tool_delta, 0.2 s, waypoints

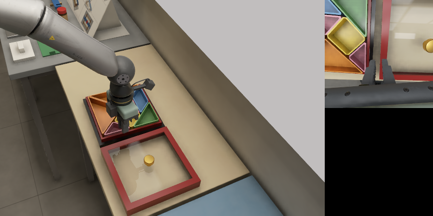R -84 760 662, 0 100 0, 54 0 -84, 13. Camera 853, 4 71 70, 100 -5 0

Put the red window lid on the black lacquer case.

R510562497500500470540
